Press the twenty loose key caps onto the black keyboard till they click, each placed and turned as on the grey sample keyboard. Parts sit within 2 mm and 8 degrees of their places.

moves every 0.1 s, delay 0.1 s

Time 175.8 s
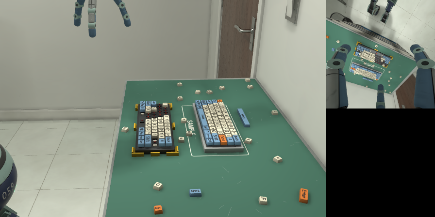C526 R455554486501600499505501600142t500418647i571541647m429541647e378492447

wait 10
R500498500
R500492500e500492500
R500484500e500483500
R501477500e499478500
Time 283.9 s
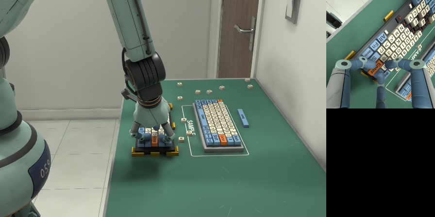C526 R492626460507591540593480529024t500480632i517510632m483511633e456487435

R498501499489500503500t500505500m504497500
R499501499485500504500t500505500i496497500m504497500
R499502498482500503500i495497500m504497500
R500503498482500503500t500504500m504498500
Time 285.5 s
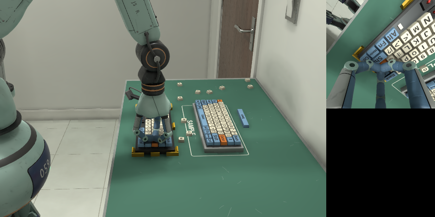C526 R491628458501600501594499534000t500493631i506504631m494503631e455487448

R503488510499497501500t500502499i495497497m503498497
R507486525500493500500t500491500i507504499m493504499
R510489539500489500500t500482500i516509500m485509500
R514494550500486500500t500483501i516509501m485509501
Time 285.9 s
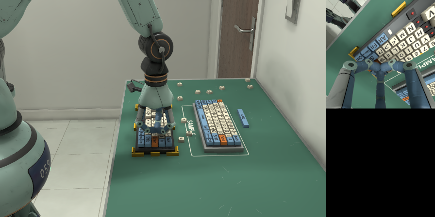C526 R493624465500600500591500541005t500489632i508505631m491505631e453486450

R516496557501484500500m489507502
R516497559501484500500
R516498560501483500500
R517500560501483500500
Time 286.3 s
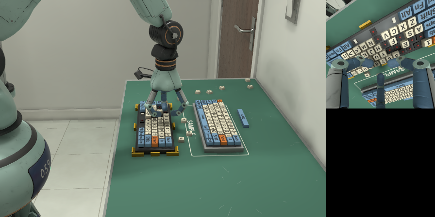C526 R501622490500600500579500561035t500474633i522513633m478513632e454490461

R517501559501483500500
R516502560501483500500
R516503559501483500500
R516505559501483499500
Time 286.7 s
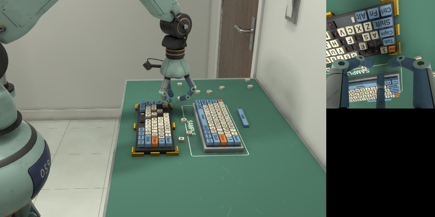C526 R508623517499600500560501580036t500474633i522513633m478513633e457501475

R516506557501484499500
R514509547501487500500
R510510535501490500500
R506507519501494499500
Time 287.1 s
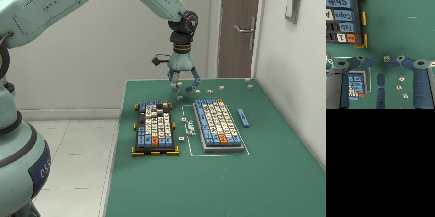C526 R515626539499600500541501591036t500474633i522513633m478513633e460517488

hold
hold
hold
R502512500500495500500t500506500i496498500m504497500
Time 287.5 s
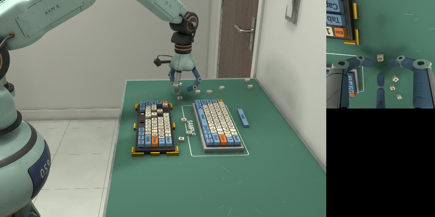C526 R516627542500600500538500593036t500474633i522513633m478513633e460522490

R503522500500490500500
R502520500500493500500t500505500i496497500m504497500
R501511500t500503500i496497500m504498500
R500505500t500503500i496497500m504498500
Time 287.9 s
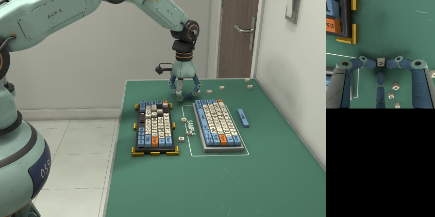C526 R516634542500600500529500596026t500480633i519511633m482510633e462527491

Rt500503500i496498500m504498500
Rt500500499i498499499m502499499
Rt500500499
Rt500501499i498498499m501499499
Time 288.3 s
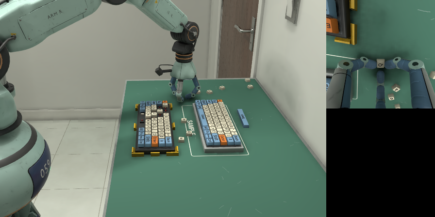C526 R516635542500600500529500596019t500482633i515509633m485508632e462527492

hold
R500499500500499500500
R500493499500498500500
R498486497500496500500
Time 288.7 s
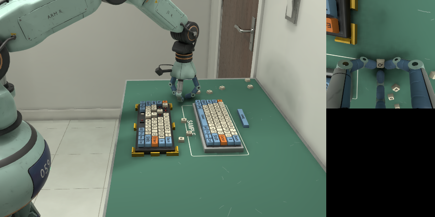C526 R516634542500600500528500596019t500481633i515509633m486508632e462527492

R492479491500487500500
R486477485500476500500
R481481479500466500500
R477486474500459500500
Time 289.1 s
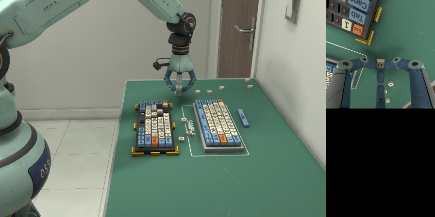C526 R511625536500600500495500600018t500481633i515509633m486508632e458514487

R476492472500457500500
R476496473500457500500
R476499473499457500500
R476502474499458500500
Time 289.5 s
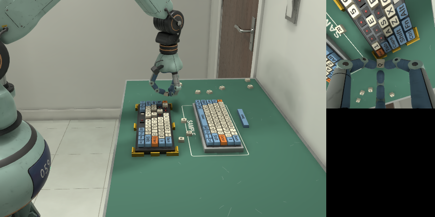C526 R501623525500600501441500581018t500481633i515509633m486508632e454503482

R480507478500465500500
R485511483500473500500
R493507491499485500500
R498503497
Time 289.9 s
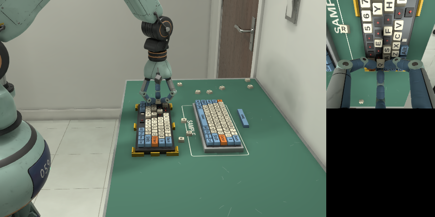C526 R493626517500600500410500544018t500481633i515509633m486508632e451498478

hold
hold
R503501501500499500500
R505502500500498500500
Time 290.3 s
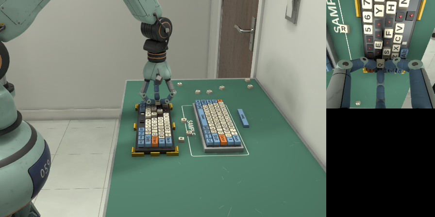C526 R493626517501600500410501543018t500481633i515509633m486508632e451498478

R504504500
R502504500
R500503500
R500502500
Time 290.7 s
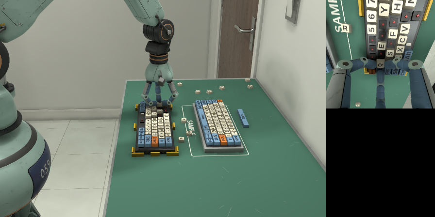C526 R495628517500600500409500541018t500481633i515509633m486508632e452499478

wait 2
Rt500501500i500499500
Rt500499500i500499500
Rt500498500i502501500m498501500
hold
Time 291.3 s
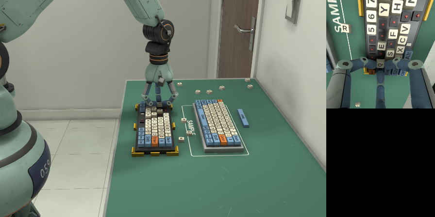C526 R495628517500600500409500541019t500481633i515509633m486508632e453499478

hold
hold
R500499500
R500497500t500499501
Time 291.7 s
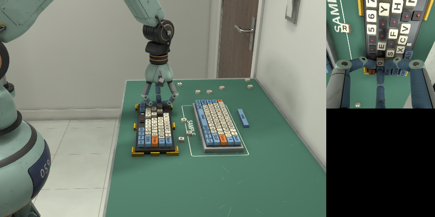C526 R495628517500600500409501541022t500480632i516509632m484509632e453499478

R500497500i501501500m499501500
hold
Rt500501499m499501501
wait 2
R500499499t500505500i496497500m504498500
R500499498
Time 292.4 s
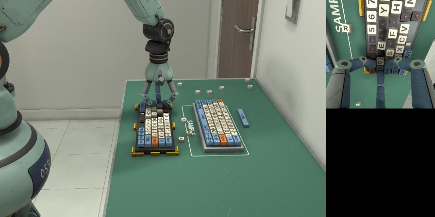C526 R495627517500600500409500541024t500480632i517510632m483510632e452499478

R501500497t500505500i496497500m504498500
R501500496t500504500i496497500m504498500
R501500496t500504500i496498500m504498500
R501500497t500504500i496498500m504497500
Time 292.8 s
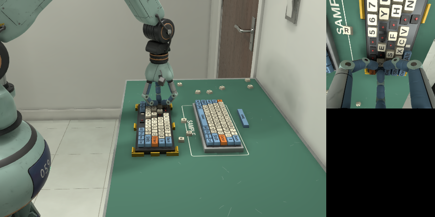C526 R495627515500600500409500541013t500486632i513507633m487507633e452498477

R501500497t500504500i495498500m504497500
Rt500504500i496498500m504497500
R500502499t500505500i496497500m504498500
R500505500t500505500i496497500m504498500
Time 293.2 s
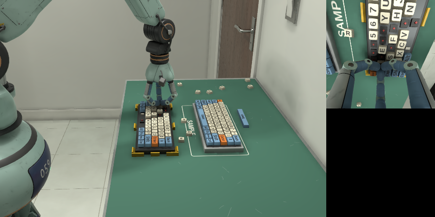C526 R495627514500600500409500541002t500491633i508505633m492504633e453498477

R500508500t500502499i497498498m503499498
R500511500500500501500t500504497i494497496m506497496
R500511500t500506495i491495493m509495493
Rt500508496i489494493m511494493
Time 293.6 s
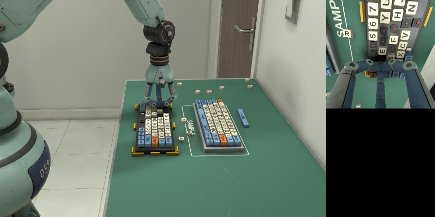C526 R496628514500600500409500541000t500492632i507504632m493504632e453499477

hold
hold
R502498503500501500500t500505496i492495494m509495494
R505488507501502500500t500496499i501500498m499500498
R515484518503506500500t500485501i512507499m488507499
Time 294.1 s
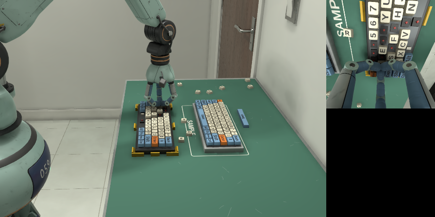C526 R496627515500600500409500542000t500492633i507504633m493504633e453499477

R524487529505510500500t500482501i515509500m485509500
R532493538507512500500t500486501
R537497544509514500500
R538500545509515499500
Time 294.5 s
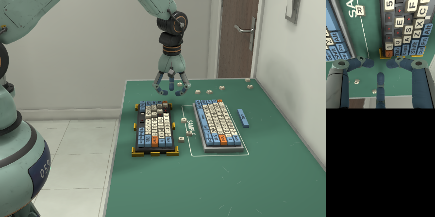C526 R508622529501600509417496555032t500475633i520512632m480512632e455503479

R538501544509515499500
R538503545509515498500
R536506543508514497500
R530510537507512497500
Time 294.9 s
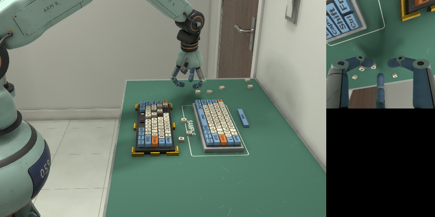C526 R525623548506598520431489572035t500474633i522513632m478513632e462518486

R522512527506509498500
R512508515504505498500
hold
hold
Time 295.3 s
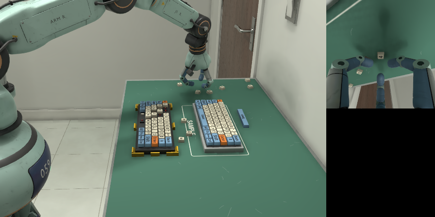C526 R533627558510596525439486578035t500474633i522513632m478513632e465533490

hold
R501512501500501500500t500507499i496498500m504498500
R502522503
R501520503500501500500t500506500i496498500m504498500
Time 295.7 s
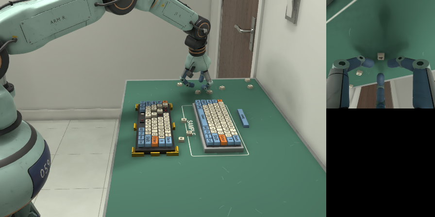C526 R533630559511596525440486579031t500477632i520512632m480512632e465534491

R501511502t500503500i496498500m504498500
Rt500502500i496498500m504498500
R500501500t500503500i496498500m504498500
Rt500500499i499499499m501499499
